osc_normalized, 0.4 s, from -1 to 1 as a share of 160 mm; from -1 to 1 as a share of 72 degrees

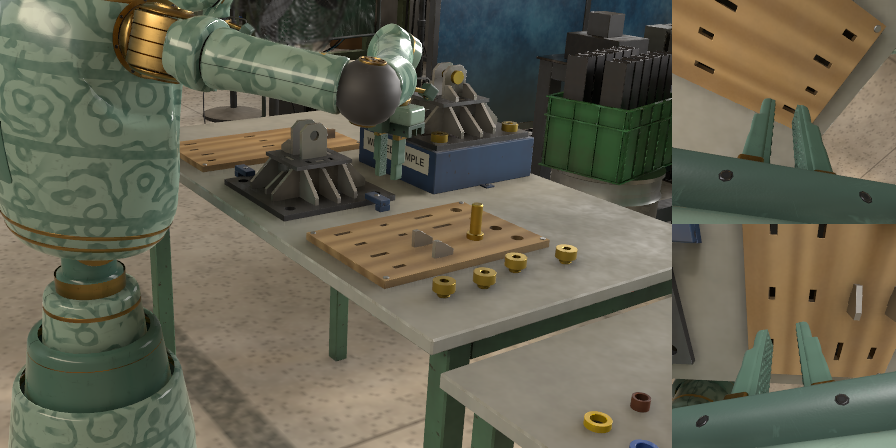R 462 -276 944, 0 0 -100, 28 -96 0, 23. L 430 362 984, 0 1 -100, -96 -27 0, 18. Base. Camera -393 -1426 1376, 51 79 -35, 84 -54 2

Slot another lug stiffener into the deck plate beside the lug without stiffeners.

[0.024, -0.477, -0.228, 0.004, -0.002, -0.187, 0.57, 0.000, 0.000, 0.000, 0.000, 0.000, 0.000, 0.68, 0.000, 0.000, 0.000]
